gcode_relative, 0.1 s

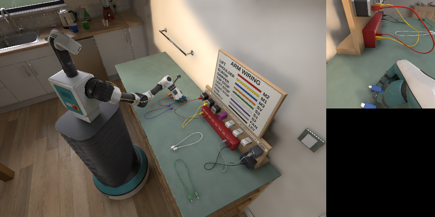R 537 -478 15, 37 -46 -81, -78 -63 0, 2, tips 16 33 125, 16 57 127, 6 43 74, -10 40 66, -22 39 59. Base. Camera -481 -854 1039, 60 35 -72, 45 -89 -6

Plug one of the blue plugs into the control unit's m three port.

G91 G1 X0.4 Y0.0 Z0.0 A0.0 B0.0 C0.0 S0.0
M100 (thumb) 1.9 11.2 -5.9
M100 (index) 2.8 -9.6 -7.1
M100 (ring) 0.0 -1.0 -1.0
